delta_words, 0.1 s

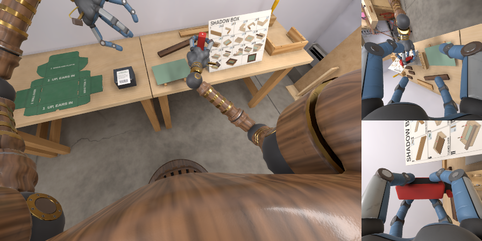R 120 537 741, 18 2 98, -72 69 12, 54, tips 0 -36 177, 38 0 177, -2 37 177, -39 2 177. L -235 376 588, 70 71 -6, -56 50 -66, 114, tips 0 66 179, 67 0 179, 0 -67 179, -66 0 178. Base. Camera 743, 0 91 42, 100 0 0

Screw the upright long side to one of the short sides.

R down 3 close 16t498529485i456520470m517455470r544486472 L right 0 close 1t500500500i500500500m500500500r499500500 B500500500
